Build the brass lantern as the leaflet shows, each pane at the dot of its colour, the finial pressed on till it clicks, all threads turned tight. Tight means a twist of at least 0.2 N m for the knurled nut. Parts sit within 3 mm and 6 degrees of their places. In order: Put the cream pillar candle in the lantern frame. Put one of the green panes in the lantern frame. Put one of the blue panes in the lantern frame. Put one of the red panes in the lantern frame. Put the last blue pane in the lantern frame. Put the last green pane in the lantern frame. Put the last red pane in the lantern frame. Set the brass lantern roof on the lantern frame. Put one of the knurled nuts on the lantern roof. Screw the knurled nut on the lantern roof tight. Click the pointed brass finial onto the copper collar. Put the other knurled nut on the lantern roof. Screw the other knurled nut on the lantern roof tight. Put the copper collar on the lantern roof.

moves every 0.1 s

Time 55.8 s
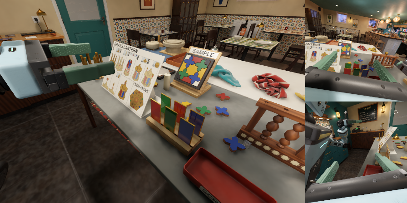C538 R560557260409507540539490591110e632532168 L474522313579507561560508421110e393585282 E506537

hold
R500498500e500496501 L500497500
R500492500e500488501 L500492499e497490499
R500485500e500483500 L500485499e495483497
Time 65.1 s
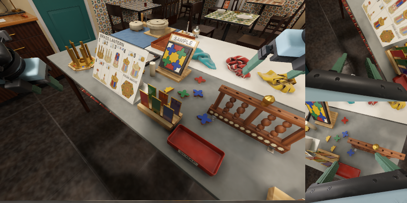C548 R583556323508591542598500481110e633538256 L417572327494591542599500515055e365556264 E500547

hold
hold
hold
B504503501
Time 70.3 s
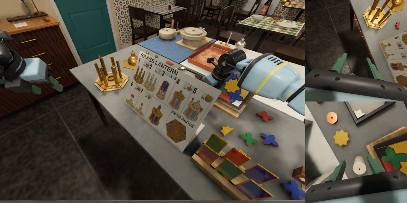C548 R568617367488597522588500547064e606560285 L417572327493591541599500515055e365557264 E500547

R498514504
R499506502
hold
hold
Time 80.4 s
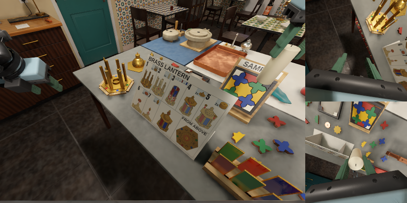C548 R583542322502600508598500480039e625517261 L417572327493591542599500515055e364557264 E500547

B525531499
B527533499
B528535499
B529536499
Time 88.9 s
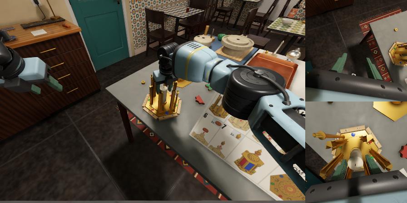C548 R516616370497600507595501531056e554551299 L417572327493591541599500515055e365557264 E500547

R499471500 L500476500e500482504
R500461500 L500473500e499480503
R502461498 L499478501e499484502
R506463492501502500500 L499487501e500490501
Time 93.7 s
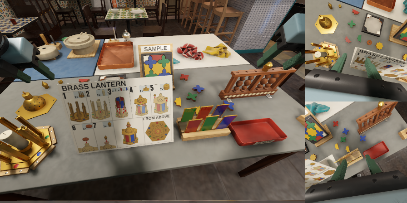C548 R583549324508591541598500480056e634524248 L417561327493591541599500515055e367548270 E500547

B502490433
B502491439
B501492443
B501493449
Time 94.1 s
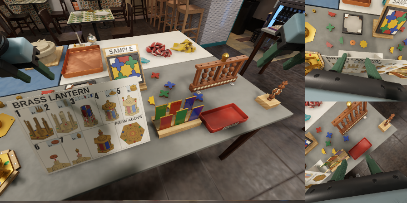C548 R583550324508591541598500480056e632524252 L417561327493591541599501515055e365548266 E500547

B501494456
B501495463
B501496471
B501497478
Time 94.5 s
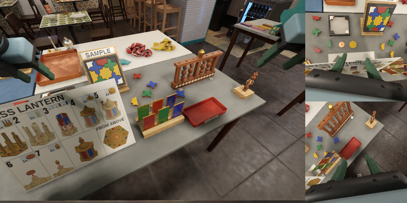C548 R583549324508591541598500480056e632524252 L417561327493591541599501515055e365548266 E500547

B501498486
B500499493
hold
hold
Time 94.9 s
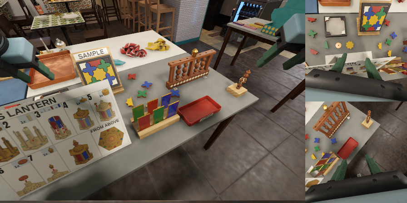C548 R583549324508591541598500480056e633524252 L417561327493591541599500515055e365548266 E500547

hold
hold
R486507503500491500497
R471515505500481500494
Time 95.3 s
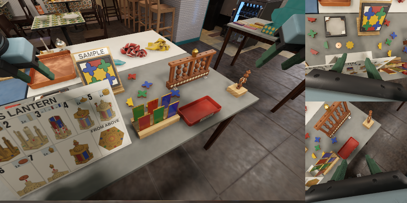C548 R580551324506591542599500486054e632524253 L417561327493591541599500515055e365548266 E500547

R461521507499474499500
R455523508499470499497
R454524507500469499500e489504519
R454524507500469500497e486504521
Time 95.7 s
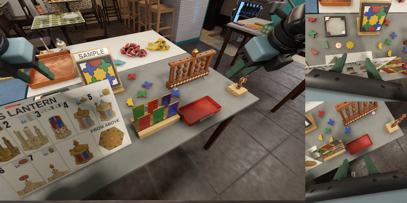C548 R562561328490591540596498529047e628526261 L417561327493591541599500515055e365548266 E500547

R453524506500469500500e484506524
R453525506500469500497e480508526
R454524506500469500500
R455525506499469499496
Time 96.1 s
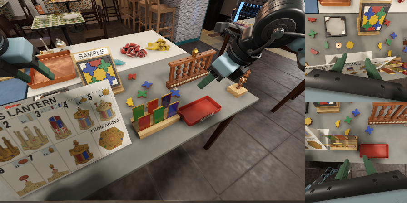C548 R541571331473592530572499569041e620529272 L417561327493591541599500515055e365548266 E500547

R455524506500469499500
R455524506500469500497
R455524505500468500500
R456524505500469499497
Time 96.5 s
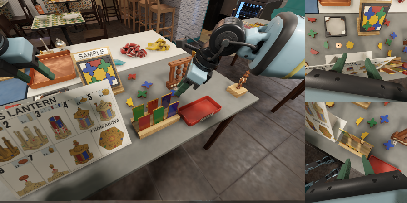C548 R521582334463592513531499595034e606536285 L417561327493591541599501515055e365548266 E500547

R456524505500469499500
R457524505500469499497e453514522
R457525505500469499500e449514519
R459524504500470500500
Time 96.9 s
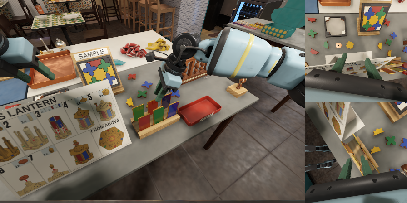C548 R502593337463593494484500599028e586543296 L417561327493591541599500515055e365548266 E500547

R465520504500475500500
R475514503500481500500
R487508501500490500500
R496502500501497500500
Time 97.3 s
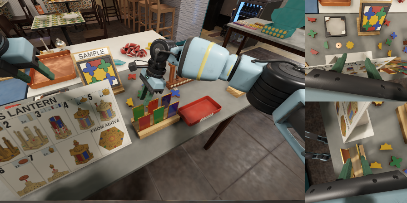C548 R491600338466592482456501590028e569548299 L417561327493591541599500515055e365548266 E500547

hold
R501500501
R499502501500500500500
R494507502500499500500
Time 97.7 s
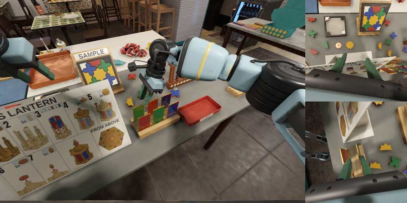C548 R490600338466593483455500590028e569548299 L417561327493591541599500515055e365548266 E500547

R490513503501498500500
R489519501
R491522498
R492521496
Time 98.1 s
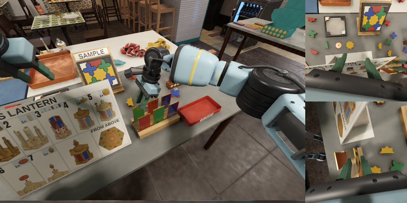C548 R486606339466593483454499589028e564552299 L417561327493591541599500515055e365548266 E500547

R494517497500500501500
R497509498
R499503499
hold
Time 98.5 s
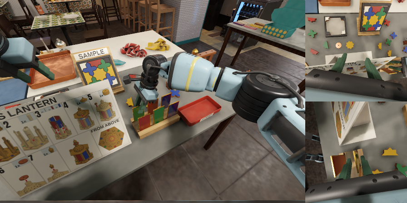C548 R484612338466592483454499589028e563555299 L417561327493591541599500515055e365548266 E500547

R500500500500500500472
hold
hold
hold
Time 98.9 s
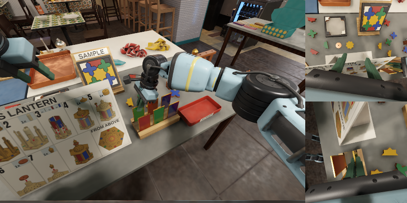C548 R484612338466592483454499589003e563555299 L417561327493591541599500515055e365548266 E500547

hold
hold
hold
hold
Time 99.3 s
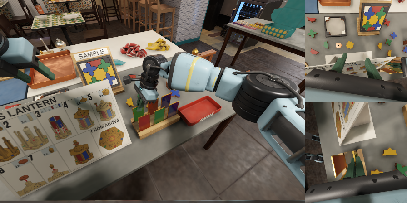C548 R484612338466592483454499589003e563555299 L417561327493591541599500515055e365548266 E500547

R500485500 L506487502500504500500e502489504
R500468500500501500500 L516477505500509500495e506478509
R500452501500507500500 L535486510500515500500e513478517
R500443501500513500500 L552502516500518500493e521490527
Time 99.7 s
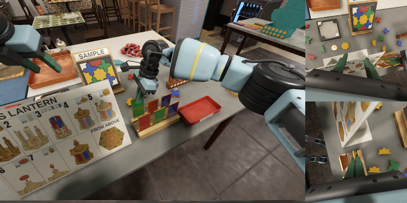C548 R484596338465592486460499592003e565548300 L428555331500591542600501499046e368541270 E500547

R500438501500515500500 L559512519500519500500e527501533
R501435502500516500500 L560514520500520500496
R507437500499520500500 L559515519500519500500
R516442499499523500500 L559515518501519499496
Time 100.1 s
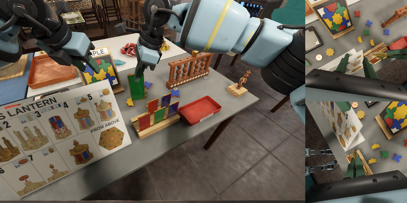C548 R486568338463593496488499599003e569532298 L455561338512591539595501469038e382542284 E500547

R533458497500527501500e539469488 L560515518501519499500
R548474495500531501500e553477484 L560515519501519500496
R558487494500532500500e557485480 L560515518500519500500
R562494493499532500500 L559515518500519500496
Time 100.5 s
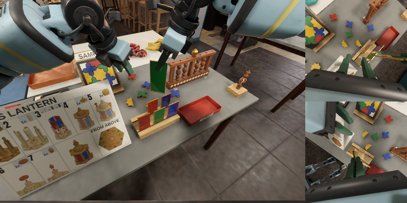C548 R508558335465593514535498594003e589521291 L481568345524591534582500443030e400545295 E500547

R563496492499532500500 L557516518500519500500
R563495493500532500500 L557515518501519499497
R564496492499532500500 L556521517501519499500
R564496492499532500500e540497466 L550529515501519500500
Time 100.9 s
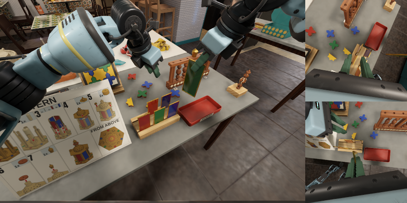C548 R536556331475592529575499566003e612520277 L507576352533591525562500421027e421548302 E500547

R565496492500533500500e536496464 L534542511501516500500
R565496491500533499500 L516553505500512500500
R564496491499532499500 L504546502500508499500
R563497491499532500500 L500534501500505499500
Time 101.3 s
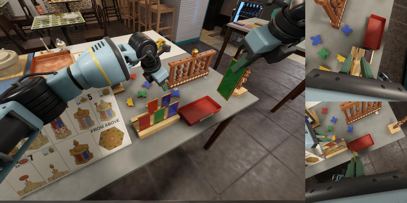C548 R565555326492593537598499522003e627521261 L514596353537591519548499412027e430557302 E500547

R560505491500532500500 L499517501
R552514492500530499500 L500506500501501500500
R531523496499522499500e509508488
R510526499499513500500
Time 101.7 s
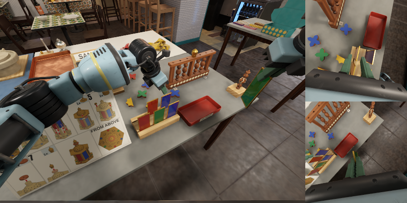C548 R583562323507593537599499484003e633526251 L514599353537591519546500411027e429560301 E500547

R500517501500506500500
R500506501
hold
hold
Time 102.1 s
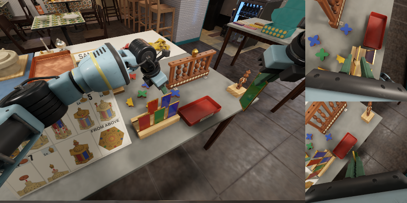C548 R583565323508593537598499480003e634527251 L514599354537591519546500411027e429560301 E500547

L503509497500501500500
L507519495499502501500
L509524498
L510523502500501500500
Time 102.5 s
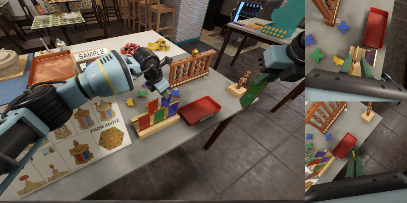C548 R583565323508593537598499480003e634527251 L517607352537591518544500410027e431563301 E500547

L508521504
L507518504
L504511502
hold
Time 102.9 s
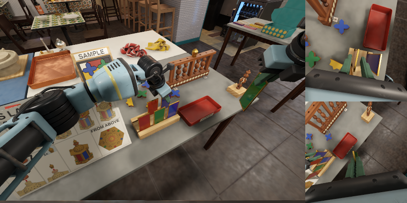C548 R583565323508593537598499480003e634527251 L519613354537591518544500410027e435566300 E500547

hold
L500499500500500500473
hold
hold
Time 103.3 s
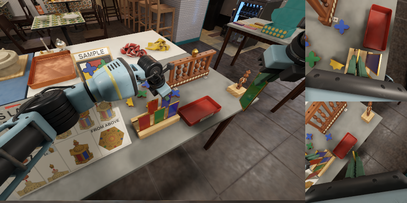C548 R583565323508593537598499480003e634527251 L519613354537591518544500410004e435566300 E500547

hold
hold
hold
R500500486 L500485499
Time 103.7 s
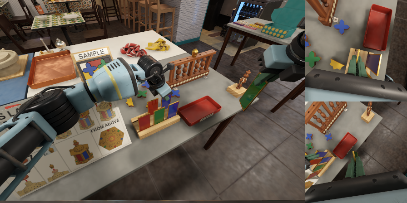C548 R583565323508593537598499480003e634527251 L519613354537591518544500410003e435566300 E500547

R500500473 L500469499500499500500
R500499470 L501453500500496500500
R500500475 L500445500500494500500
R500500486 L500438500500493499500
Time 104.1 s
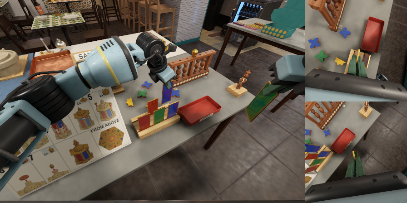C548 R583565312508592537598499480003e637529245 L519594354536591520549500413003e435557302 E500547

L499437500500492499500
L495437498500491500500
L489441493500490500500
L476448484500488500500
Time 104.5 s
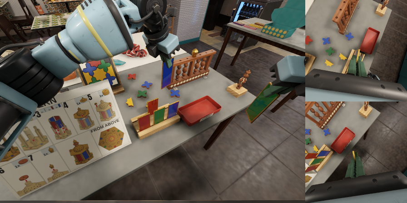C548 R583565311508593537598499480003e637529244 L517567353533591525560500420003e434542303 E500547

L463459476499487500500
L454471471499486500500
L450479467499486500500
L448482467499486500500
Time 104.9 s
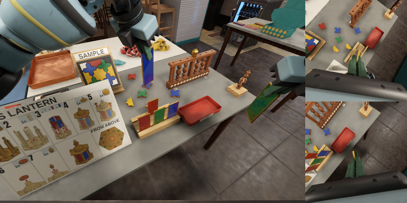C548 R583565311508593537598499480003e638529244 L495551339527591532577500437003e417536300 E500547

L446481469499485500500
L444481473499484500500e453485479
L442482478499484500500e453477473
L440481483499484500500e453478468
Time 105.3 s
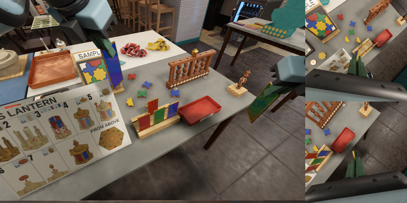C548 R583565311508593537598499480003e637529244 L469543329518591538590500457003e396530292 E500547

L439481487499483500500e458482467
Re500500500 L438482492499482500500e463483465
L437481496500482500500e466488465
L437481498500482500500e472490467
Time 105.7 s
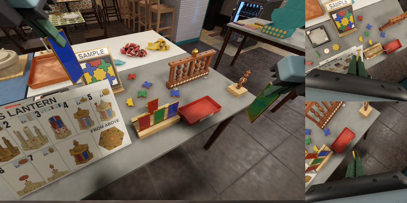C548 R583565311508593537598499480003e637529244 L442534327508591541599499483003e378523277 E500547

L437483499499481501500e477492470
L440491500499481500500e480501475
L448502500500482500500e481507477
R500500500 L469516500500487501500
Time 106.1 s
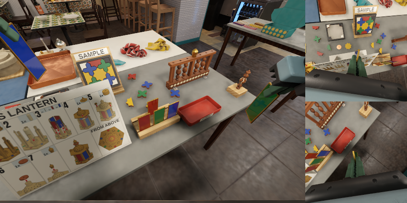C548 R583565311508593537598499480003e638529244 L418533327496591541599499511003e368522265 E500547

L490523500500493501500
L500518501500497501500
L501506500500499500500
L500500500
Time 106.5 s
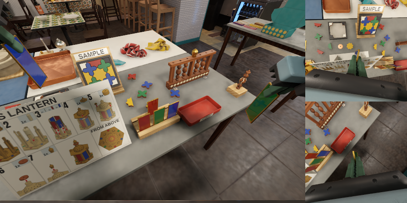C548 R583565311508593537598499480003e637529244 L417539327494591541599500515003e366525263 E500547

hold
hold
B499502501
B499505503
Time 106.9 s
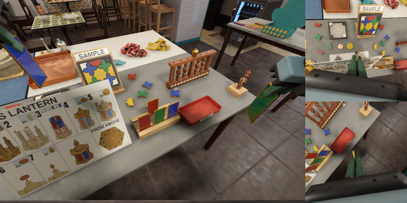C548 R583565311508593537598499480003e637529244 L417538327494591541599500515003e366525263 E500547

B498508506
B496511508
B495514510
B495517512
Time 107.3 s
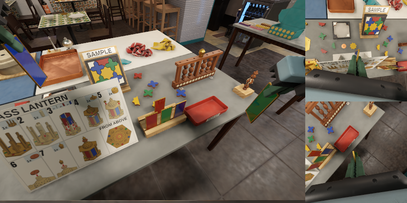C548 R583565311508593537598499480003e638529243 L417538328494591541599500515003e367525264 E500547

B494520514
B493523516
B492526518
B491528520
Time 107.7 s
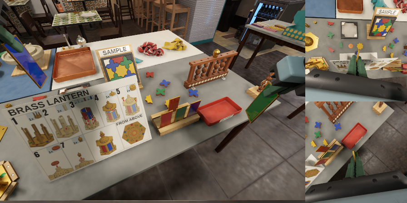C548 R583565311508593537598499480003e639529243 L417538327494591541599500515003e368525265 E500547

B490530521
B489531523
B489533524
B489534525
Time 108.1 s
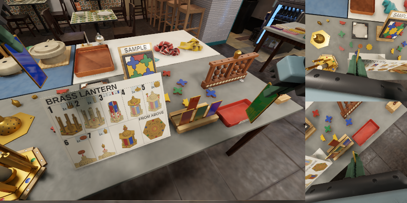C548 R583565311508593537598499480003e640529243 L417538328494591541599500515003e369525265 E500547

B488536525
B487537526
B487538527
B488538527
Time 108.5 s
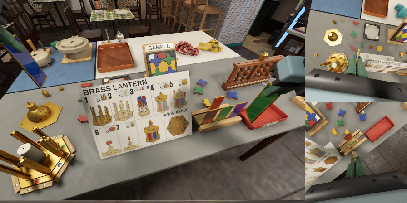C548 R583565311508593537598499480003e637529244 L417538328494591541599500515003e366525263 E500547

B488538527
B487538527
B487537527
B488536526
